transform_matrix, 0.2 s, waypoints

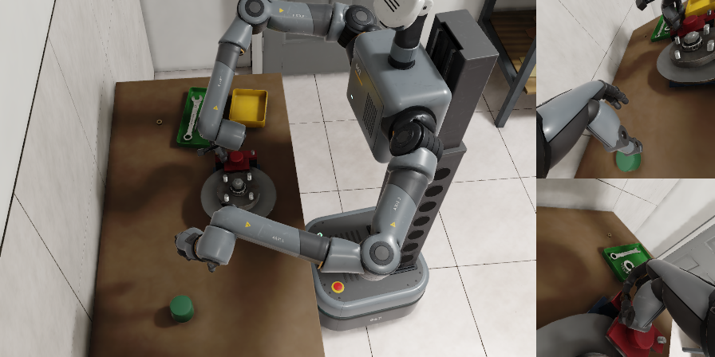R 518 -114 91, -1 0 -100, 11 -99 0, 3, tips 16 31 107, 25 56 108, 6 44 69, -13 40 61. L 635 259 159, -1 0 -100, -52 86 0, 76, tips 17 -1 123, 28 -92 125, 6 -93 125, -13 -40 66. Base. Camera 638 984 1426, -15 -58 -80, -97 23 1
right matrix: 0.994 0.111 -0.012 0.518 0.111 -0.994 -0.001 -0.114 -0.012 -0.001 -1.000 0.091; gripper: 0.003; thumb: 0.016 0.031 0.107; index: 0.025 0.056 0.108; middle: 0.006 0.044 0.069; ring: -0.013 0.040 0.061
left matrix: -0.855 -0.519 -0.007 0.635 -0.519 0.855 0.001 0.259 0.005 0.005 -1.000 0.159; gripper: 0.076; thumb: 0.017 -0.001 0.123; index: 0.028 -0.092 0.125; middle: 0.006 -0.093 0.125; ring: -0.013 -0.040 0.066
base: 0.000 0.000 0.000

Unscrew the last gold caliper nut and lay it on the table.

right matrix: 0.966 0.259 -0.012 0.518 0.259 -0.966 -0.004 -0.116 -0.012 0.001 -1.000 0.093; gripper: 0.000; thumb: 0.019 0.044 0.102; index: 0.024 0.045 0.102; middle: 0.006 0.044 0.067; ring: -0.013 0.040 0.059
left matrix: -0.855 -0.519 -0.006 0.634 -0.519 0.855 0.002 0.258 0.004 0.005 -1.000 0.160; thumb: 0.017 0.000 0.123; ring: -0.013 -0.040 0.067
